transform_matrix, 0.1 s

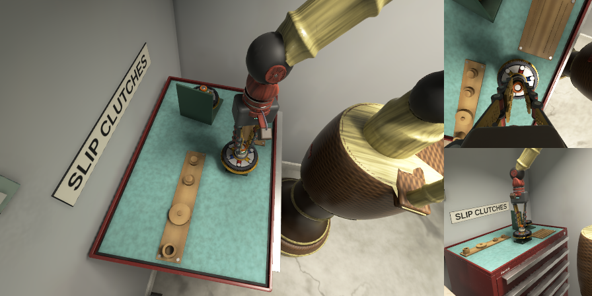R 463 211 112, 0 -1 -100, -87 -50 0, 22. Camera 452 542 609, 11 -51 -85, -94 -33 8
matrix: 0.498 -0.867 0.001 0.463 -0.867 -0.498 -0.006 0.211 0.006 0.001 -1.000 0.112; gripper: 0.022

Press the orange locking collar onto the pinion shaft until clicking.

matrix: 0.497 -0.868 0.002 0.462 -0.867 -0.497 -0.006 0.211 0.006 0.001 -1.000 0.106; gripper: 0.012
